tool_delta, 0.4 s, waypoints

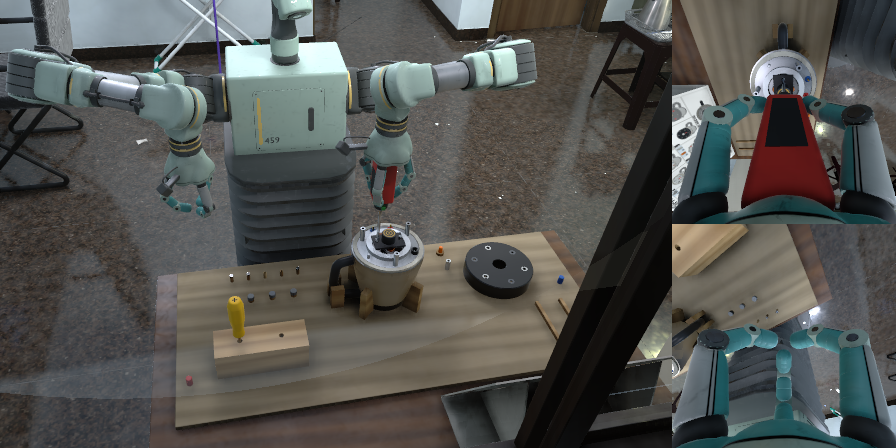R -267 769 937, 0 100 0, -66 0 75, 16, tips 0 -16 132, 14 8 132, -14 8 133. L 115 725 953, -2 100 2, -65 -2 76, 39, tips 0 30 146, 24 -14 146, -20 -12 146. Base. Camera 1046, 2 65 76, 100 -3 0

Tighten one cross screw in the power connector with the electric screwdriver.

R500500500501498500499i500500500m500500500 L500500504500500500486t500468483i461527469m539518471 B500500500
